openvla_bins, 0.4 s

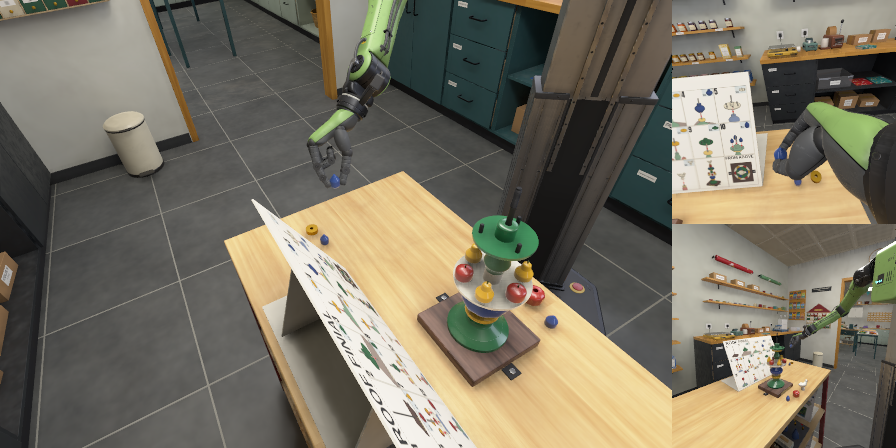R -5 -88 756, 16 98 9, -98 16 -6, 7, tips 15 30 124, 16 58 125, 7 45 63, -10 43 56. Camera 1403, -8 -74 -67

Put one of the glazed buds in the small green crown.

182 143 77 126 124 130 0 128 128 128 128 128 128 128 128 128 128 128 128
